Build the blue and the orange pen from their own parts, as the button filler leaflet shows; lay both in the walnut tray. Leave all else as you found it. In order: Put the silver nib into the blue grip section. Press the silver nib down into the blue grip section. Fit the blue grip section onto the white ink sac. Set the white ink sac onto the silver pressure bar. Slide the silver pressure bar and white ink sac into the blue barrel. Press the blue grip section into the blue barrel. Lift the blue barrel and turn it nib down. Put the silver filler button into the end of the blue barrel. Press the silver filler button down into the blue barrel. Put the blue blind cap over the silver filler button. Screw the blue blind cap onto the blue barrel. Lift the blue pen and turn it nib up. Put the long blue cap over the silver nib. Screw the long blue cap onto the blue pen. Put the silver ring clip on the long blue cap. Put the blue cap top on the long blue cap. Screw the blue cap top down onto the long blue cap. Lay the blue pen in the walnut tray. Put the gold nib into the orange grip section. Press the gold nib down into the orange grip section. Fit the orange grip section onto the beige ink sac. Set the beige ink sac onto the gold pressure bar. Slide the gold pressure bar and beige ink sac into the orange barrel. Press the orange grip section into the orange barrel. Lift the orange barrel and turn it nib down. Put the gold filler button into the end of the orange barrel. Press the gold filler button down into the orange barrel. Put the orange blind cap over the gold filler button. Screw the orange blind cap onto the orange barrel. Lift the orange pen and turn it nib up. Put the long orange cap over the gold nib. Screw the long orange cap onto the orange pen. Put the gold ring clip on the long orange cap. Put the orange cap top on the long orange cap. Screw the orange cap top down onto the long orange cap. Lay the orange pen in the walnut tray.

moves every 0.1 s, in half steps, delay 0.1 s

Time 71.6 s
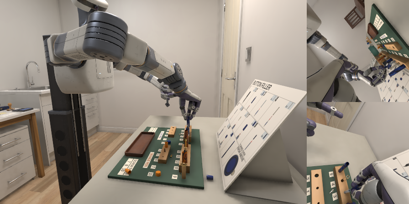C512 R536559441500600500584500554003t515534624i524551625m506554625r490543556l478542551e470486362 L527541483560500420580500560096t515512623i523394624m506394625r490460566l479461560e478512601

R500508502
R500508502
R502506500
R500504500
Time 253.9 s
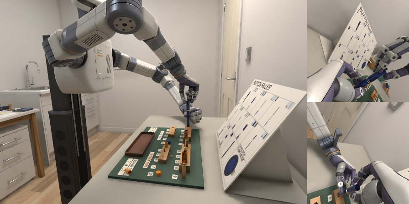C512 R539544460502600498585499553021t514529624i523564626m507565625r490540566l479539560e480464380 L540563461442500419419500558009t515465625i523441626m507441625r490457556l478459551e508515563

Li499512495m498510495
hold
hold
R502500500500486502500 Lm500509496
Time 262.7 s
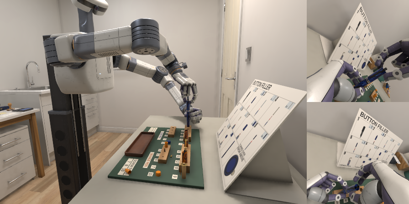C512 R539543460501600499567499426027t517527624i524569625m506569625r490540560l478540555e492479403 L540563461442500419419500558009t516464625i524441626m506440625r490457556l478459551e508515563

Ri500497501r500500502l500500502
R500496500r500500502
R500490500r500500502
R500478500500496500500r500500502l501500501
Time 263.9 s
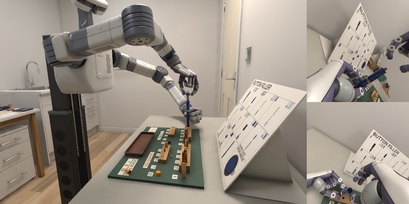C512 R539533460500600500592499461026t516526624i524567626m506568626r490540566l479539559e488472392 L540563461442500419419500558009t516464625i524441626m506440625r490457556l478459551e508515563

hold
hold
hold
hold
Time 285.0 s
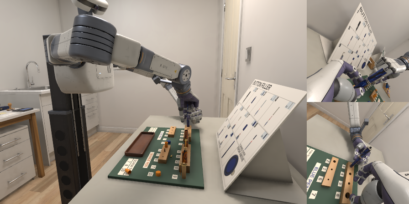C512 R531558434500600500551500586028t515525624i524567625m506568625r490540566l479539559e464489357 L540563461442500419419500558009t515465625i523442625m507441625r490457556l478459551e508515563

Ri500498500
Rt501507498i499496499m500497499r500500497l500501498
Rt500501500i500501500m501500500r500500501l500500501
Ri500501500r500500501l500500501
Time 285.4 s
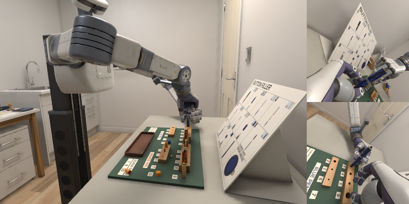C512 R531558434500600500551500586020t515530623i523564625m506565625r490540564l478539558e464488357 L540563461442500419419500558009t515465625i523442625m507441625r490457556l478459551e508515563

R495500495500502500500m500501501
R483498490500508500500 Lt505476490i498512495m499510495
R463502478500520500500
R442512467500534500500
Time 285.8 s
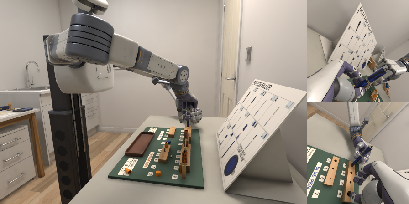C512 R527558432500600500557500582024t515527624i524566625m506566626r490540566l478539560e460487354 L540563461442500419419500558009t516465625i524441625m507441625r490457556l478459551e508515563

R435528462500544500500
R438546467500546500500 Lt503477491
R453556475500542500500
R472556484500530500500
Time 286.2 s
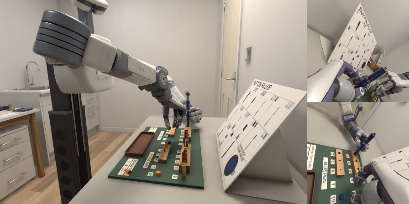C512 R515565426500600500578500563024t515527624i524566625m506566626r490540566l478539560e451488348 L540563461442500419419500558009t516465625i524441625m507441625r490457556l478459551e508515563

R487544492500518500500e492528499
R494528497500508500500
R500514500
hold
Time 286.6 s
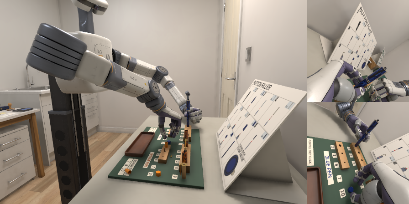C512 R512573424500600500584500554024t515527624i524566625m506566626r490540566l478539560e448495347 L540563461442500419419500558009t516465625i524441625m507441625r490457556l478459551e508515563

hold
R500500500
hold
R500502500
R498506500
R496512499
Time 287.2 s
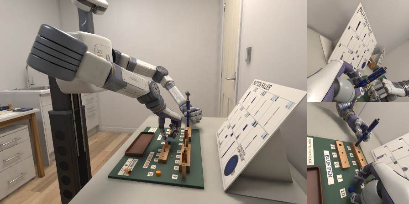C512 R513574424500600500584500554024t515527624i524566625m506566626r490540566l478539560e448495347 L540563461442500419419500558009t516465625i524441625m507441625r490457556l478459551e508515563

R496516499
R498516500 Lt502477491
R500516502
R500514500
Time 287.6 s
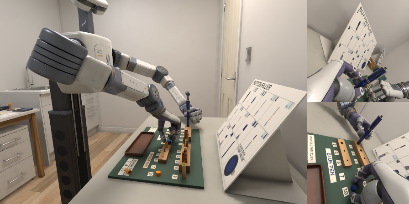C512 R512577424500600500584500554024t515527624i524566625m506566626r490540566l478539560e448498348 L540563461442500419419500558009t516465625i524441625m507441625r490457556l478459551e508515563

R500510500
R500506500
hold
hold
Rt500502500m500498500
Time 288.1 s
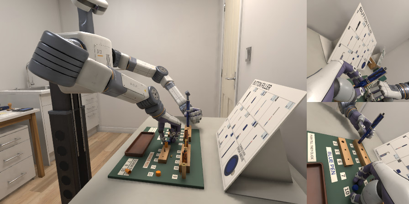C512 R512579424500600500584500554024t515527624i524566625m506566626r490540566l478539560e448498348 L540563461442500419419500558009t516465625i524441625m507441625r490457556l478459551e508515563

Rt500506500i500496500m500494500
hold
Ri500496500m500494499
Rt501508499i500496500m500494499
Rt501508499i500496500m500495500
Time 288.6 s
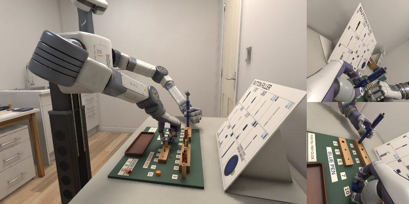C512 R512579424500600500584500554017t514529625i524562625m506559625r490540566l478539560e448498348 L540563461442500419419500558009t516465625i524441625m507441625r490457556l478459551e508515563

Rt501509499i500495500m500496500
Rt500508499i500495500m500496500
Rt500504499i500495500m500495500
Rt501507498i500499499m500499499
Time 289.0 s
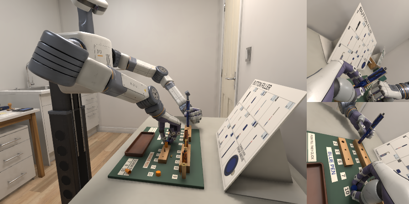C512 R512579424500600500584500554009t515532625i524557626m506554626r490540566l478539560e448498348 L540563461442500419419500558009t516465625i524441625m507441625r490457556l478459551e508515563

Rt501512496i499497498m500498498r500501498l501500498
Rt502517495i499496498m500497497r500500497
Rt502515496l501501497
Ri498494498r500500497
Rt502512496r500500497l501500497
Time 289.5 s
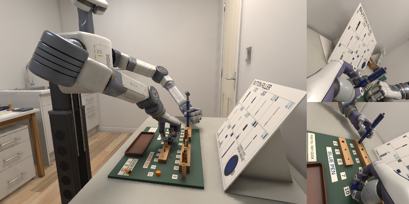C512 R512579424500600500584500554007t515534624i524558625m506554625r490540564l479539558e448498348 L540563461442500419419500558009t516465625i524441625m507441625r490457556l478459551e508515563

Rr500500497l500500498
hold
Rr500501497l500500498
R500498500
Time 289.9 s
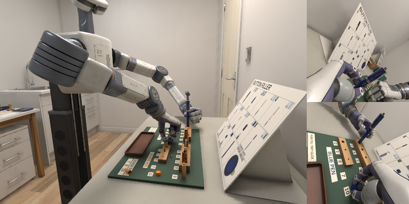C512 R512579424500600500584500554007t515534624i523558625m506554624r490540560l479540555e448498348 L540563461442500419419500558009t516465625i524441625m507441625r490457556l478459551e508515563

R500492500r500501497l500501498
R502470500t501510497l500501498
R502444502t501508498i499494498m500498499r500501498
R507418509500496500500l500501499
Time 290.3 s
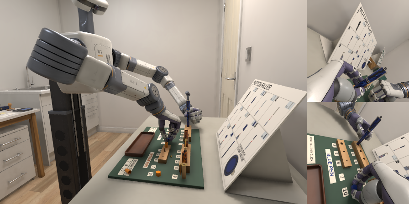C512 R512574424500600500584500554007t515534624i523558626m506554624r490541557l478541552e447497347 L540563461442500419419500558009t516465625i524441625m507441625r490457556l478459551e508515563

R512400518500492500500r500502499e512438502
R522390527500490500500t501510497
R530392541500490500500
R541402554500490502500t501509498
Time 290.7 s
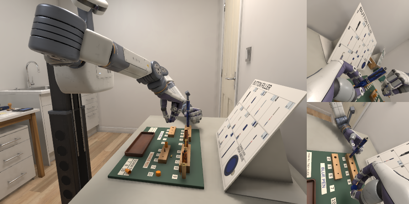C512 R515554428501600500581499558007t515534624i524558625m507554625r490543556l478542551e449486347 L540563461442500419419500558009t516465625i524441625m507441625r490457556l478459551e508515563

R549412566500490502500
R556428577500490500500
R559444581500490500500e574468563
R559460581500492500500e571472569
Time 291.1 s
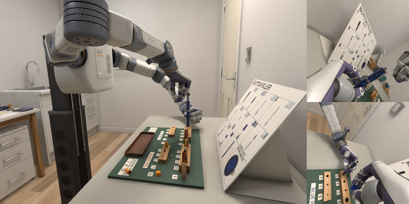C512 R526536443500600500577500564007t515534625i524558625m507554625r490543556l478542551e461477356 L540563461442500419419500558009t516465625i524441625m507441625r490457556l478459551e508515563

R556474575500494500500e563484568
R546490561e549498556
R536502548500498498500e536502544
R522510529
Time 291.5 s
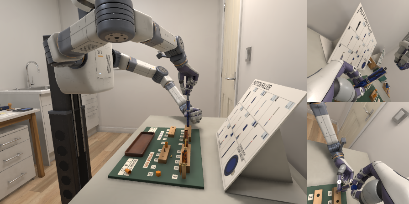C512 R537532457499600500574501567007t515534625i524558625m507554625r490543556l478542551e475473370 L540563461442500419419500558009t516465625i524441625m507441625r490457556l478459551e508515563

R510512514 Lt501477491i498512496
hold
R500504500
hold
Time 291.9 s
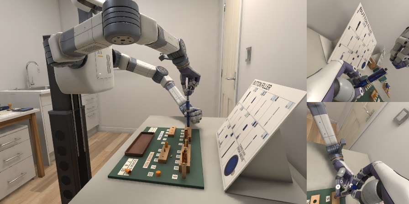C512 R539534460500600500574500567007t515534625i524558625m507554625r490543556l478542551e478474374 L540563461442500419419500558009t515464625i524441625m507441625r490457556l478459551e508515563

hold
hold
R501508496
R501514494
R501518494
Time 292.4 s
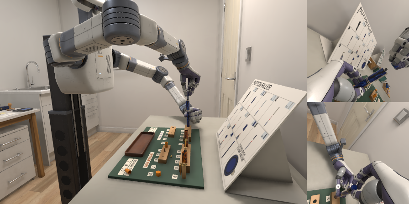C512 R539535460500600500574500567007t515534625i524558625m507554625r490543556l478542551e478474374 L540563461442500419419500558009t515464625i524441625m507440625r490457556l478459551e508515563

R503516496
hold
R500502498
Lt503477491
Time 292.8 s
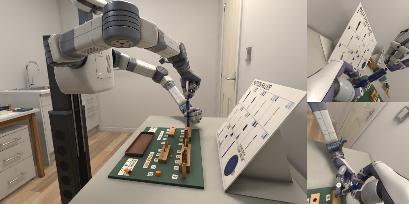C512 R539537459500600500574500567007t515534625i524558625m507554625r490543556l478542551e478476373 L540563461442500419419500558009t515464625i524441626m507440625r490457556l478459551e508515563

hold
hold
R500500502
R500502502
R500504502
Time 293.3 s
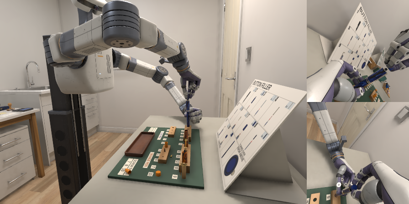C512 R539537459500600500574500567007t515534625i524558625m507554625r490543556l478542551e478476373 L540563461442500419419500558009t515464625i524441626m507440625r490457556l478459551e508515563

R500506502
R500506500
R500506500
hold
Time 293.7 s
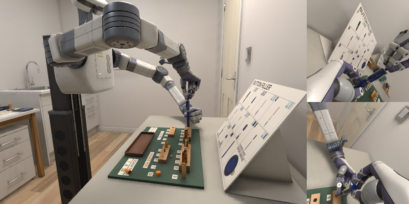C512 R539538459500600500574500567007t515534625i524558625m507554625r490543556l478542551e478477373 L540563461442500419419500558009t515464625i524441626m507440625r490457556l478459551e508515563

R500502500
hold
hold
R500502500500532500500e505502507
R500502500500566500500 Lt504477491
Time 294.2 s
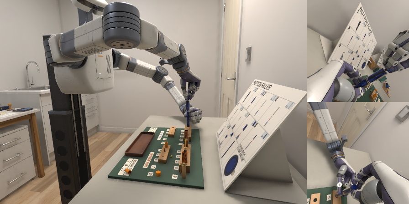C512 R539539459500600500579500561008t515534625i524558625m507554625r490543556l478542551e479477374 L540563461442500419419500558009t515464625i524441626m507441625r490457556l478459551e508515563

R500500502500584500500t502510497
R500500502500590500500t502511497i499493498
R500500502500592500500t502512496i499492497m499496499e532490557
R500502500500592500500
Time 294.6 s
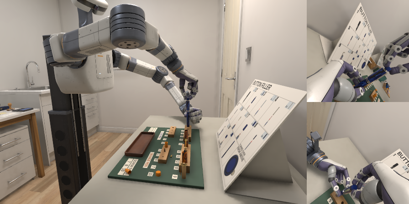C512 R539539459500600501600500502007t514534625i524558625m506555625r490543556l478542551e484476382 L540563461442500419419500558009t515464625i524441626m507440625r490457556l478459551e508515563

R502500500498594500500
R500500502498592500500t503511497e535504582
R500502502498594500500t504511497
R498502500498592502500t504510497i498494498e525510578
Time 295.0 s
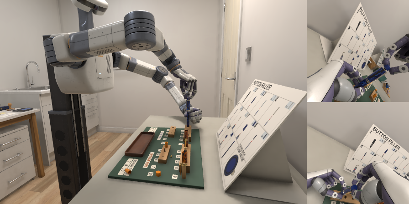C512 R539539459501600501579500439006t514534624i524557625m506554625r490543556l478542551e490477397 L540563461442500419419500558009t516464625i524441626m507441625r490457556l478459551e508515563

R498502500500566502500t501505499i499497499m500499499
R500500500500530500500t499500500i500501500m500501500
R498500498498508500500t499498500i500502500m500503500
R498502500t500496500i500504500m500505500
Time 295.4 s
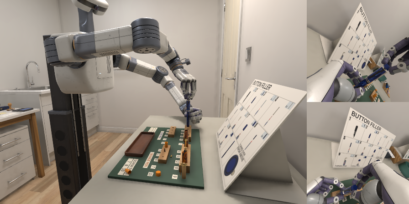C512 R539539459501600500558500418010t513533625i524559625m506556625r490543556l478542551e492478404 L540563461442500419419500558009t516464625i524441626m507441625r490457556l478459551e508515563

Rt501494500i500506500m500510500r500499502l500499502
Rr500500504l500499503
Rt501499500m500505500r500499503
Rm500501500r500498506l501499505
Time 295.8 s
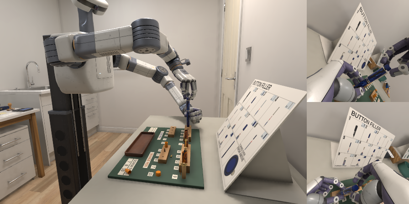C512 R539539460501600500558499418022t514528625i524564625m506565625r490542559l478541554e493478405 L540563461442500419419500558009t516464625i524441626m507441625r490457556l478459551e508515563

R500498498502470500500l501499504
R500500500502428502500r499500503l501499504
R500500498500404500500r500500502e473482419
R498498498500398500500r500500502
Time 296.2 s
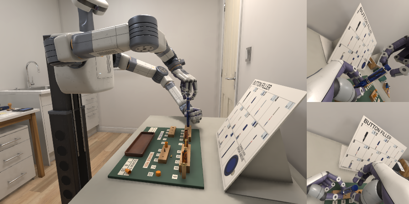C512 R539539460500600500586500449021t514529625i524565625m506565625r490541564l479539559e490476395 L540563461442500419419500558009t516464625i524441626m507441625r490457556l478459551e508515563

R498498500500396500500l500500501
R500500500502396500500e461502422
R500500500502400500500
R500500500502404498500e467498447
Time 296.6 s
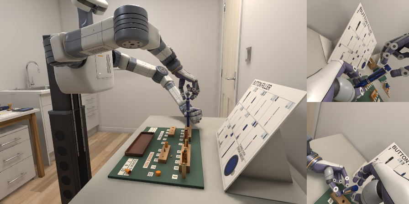C512 R539539459499600499599501512021t514529625i524565625m506565625r490541565l478539559e484476382 L540563461442500419419500558009t516464625i524441626m507441625r490457556l478459551e508515563

R500498500502424498500
R502498500502460498500e488494484
R502500500
hold
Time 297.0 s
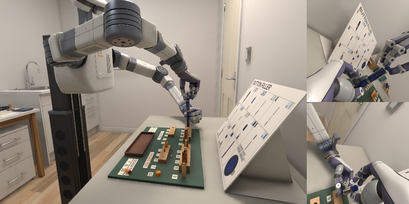C512 R539539459500600500585500553021t514529625i524565625m506565625r490541566l478539560e479475374 L540563461442500419419500558009t516464625i524441626m507441625r490457556l478459551e508515563

hold
hold
hold
hold
R498504502500484500500
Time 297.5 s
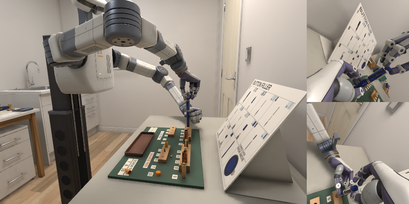C512 R539539459500600500585500553021t514529625i524565625m506565625r490541566l478539560e479475374 L540563461442500419419500558009t516464625i524441626m507441625r490457556l478459551e508515563

R498508502498468498500
R498506500498450498500
R500502498500436500500
R502500500500426500500
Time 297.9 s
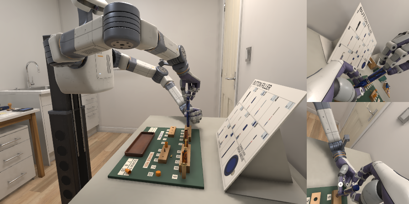C512 R539540460501600499567500574021t514529625i524565625m506565625r490541566l478539560e478477373 L540563461442500419419500558009t516464625i524441626m507441625r490457556l478459551e508515563

R502500500500420500500
R500500500498414500500
R500500500498408500500
R500500502498402500500
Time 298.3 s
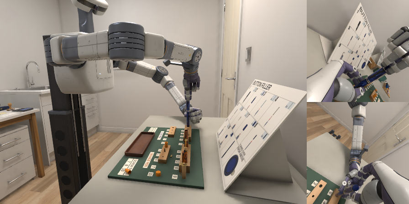C512 R539540459501600499506501600021t514529625i524565625m506565625r490541566l478539560e482489378 L540563461442500419419500558009t516464625i524441626m507441625r490457556l478459551e508515563

R500500502500398500500
R500502502500396500500e545504597
R500502500498396500500
R500498500496400499500
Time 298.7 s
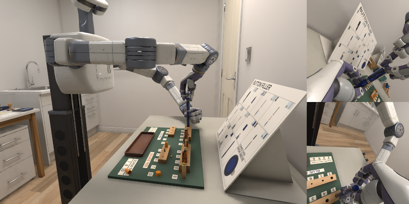C512 R539540460501600501444500583021t514529625i524565625m506565625r490541566l478539560e489492392 L540563461442500419419500558009t516464625i524441626m507441625r490457556l478459551e508515563

R500498500496432499500
R500498500498468500500
hold
R500502498498500500500t501505500i499496500m501497500
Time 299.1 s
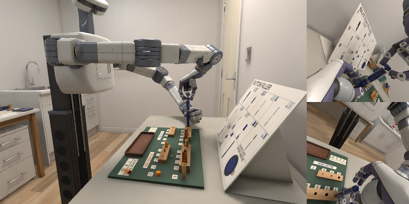C512 R539540460501600501416500554021t514529625i524565625m506565625r490541566l478539560e493491407 L540563461442500419419500558009t516464625i524441626m507441625r490457556l478459551e508515563

Rt501506500i499495500m501495500
Rt500506500i500495500
R500500500t500501500i500495500m500495500
Ri500495500m500495500
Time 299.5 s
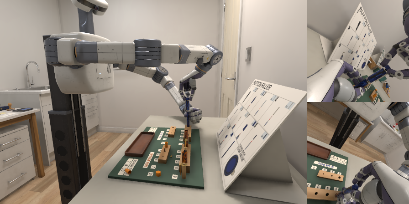C512 R539540460501600500416501554012t515533625i524560626m507560625r490541566l478539560e493491408 L540563461442500419419500558009t516464625i524441626m507441625r490457556l478459551e508515563

R500500498i500500499m500495500
Ri500501499m500495500
Rt501505498i500497499m499499499
Rt501510497i499494499m499498498r500500499l500500499
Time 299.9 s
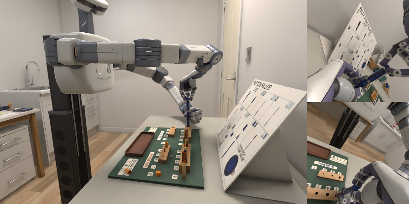C512 R539540460501600500416501554011t515531625i524559625m507556626r490541566l478539560e493491408 L540563461442500419419500558009t516464625i524441626m507441625r490457556l478459551e508515563

Rr500500497l501500497
R500500500500502500500t501510498m500497499
R500500500500536500500i499495499r500500497e490498458
R500500500500580498500m500496499r500500497l501500498
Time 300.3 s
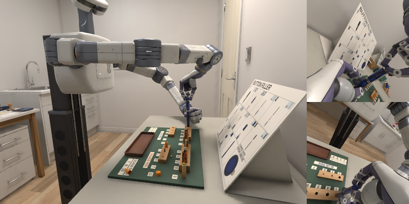C512 R539540460501600500418501557009t514534625i524558626m506557625r490541563l479539557e493491407 L540563461442500419419500558009t516464625i524441626m507441625r490457556l478459551e508515563

R501500496502606498500i499494498m500496498l500500498
R499500496502610498500t502511497i499493498m500495498r500500497l500500498e457502389
R500500500502610500500t502512496i498492497m500495497l500500498 Li497513495
R499498504504608499500t503512496r500501497l500501498e457470417
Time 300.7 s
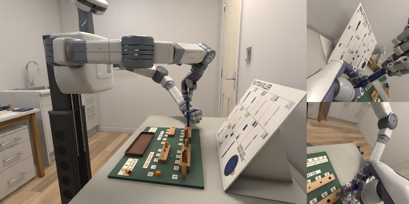C512 R539540459501600498487502599007t513534625i524557626m506555625r490540559l479539554e485491383 L540563460442500419419500558009t515464625i524441626m507440625r490457556l478459551e508515563

R497498504504598499500l500501498e464450438
R498498500504584499500m499497499l500501498
R498498500502576498500r499501498e483440479
R500500502502574498500
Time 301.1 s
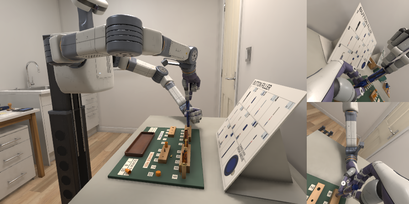C512 R539540459501600499543500590007t513534624i524557626m506555625r490541557l478541552e480483374 L540563461442500419419500558009t515464625i523441626m507440625r490457556l478459551e508515563

R500500502502572500500e496462501
R498500502502572500500r500501499l500501499e503508505
R500500500500576500500e509526507
R502498498500586500500
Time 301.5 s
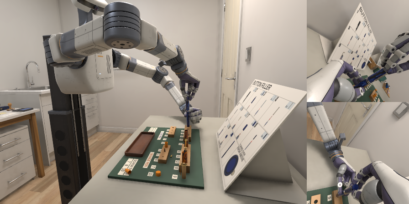C512 R538540460501600500583499556007t513534624i524558626m506555625r490542556l478541551e479477374 L540563461442500419419500558009t515464625i523441625m507440625r490457556l478459551e508515563

R502500500500594500500
R500500502500604498500
R502500502500608498500e541496579
R502500502500612500500
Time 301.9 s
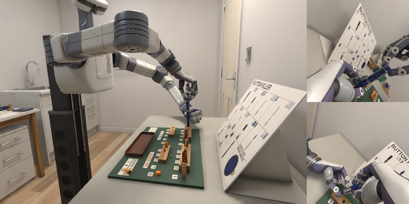C512 R539540459501600500600499491007t513534624i524558626m506555625r490543556l478542551e484479382 L540563461442500419419500558009t515464625i523441626m507440625r490457556l478459551e508515563

R500500500500598500500t503508498i499494498m500498499
R498500502500558502500t501502500i500499500m500499500
R498500500498522502500t500498500i500502500m500502500
Rt500497500i500504500m500504500
